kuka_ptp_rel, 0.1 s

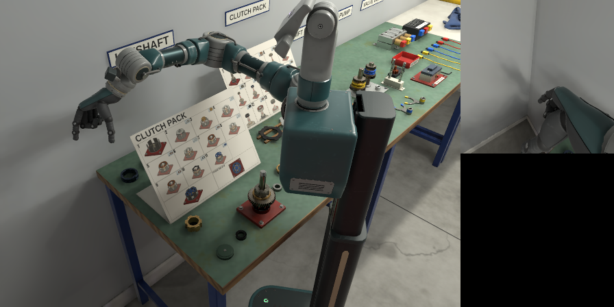R joints 98 32 -83 94 -105 61 -106, 618 50 317, -2 48 -88, 100 5 0, 59, tips 15 -4 124, 15 97 125, 6 44 74, -10 40 66, -21 39 60. Torso joints 736. Base. Camera 98 817 930, 15 -77 -62, -98 -18 -1

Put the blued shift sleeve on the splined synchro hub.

PTP_REL {A1 -0.50, A2 2.85, A3 0.61, A4 -0.03, A5 1.69, A6 -0.33, A7 -3.35}
GRIP(58.6)
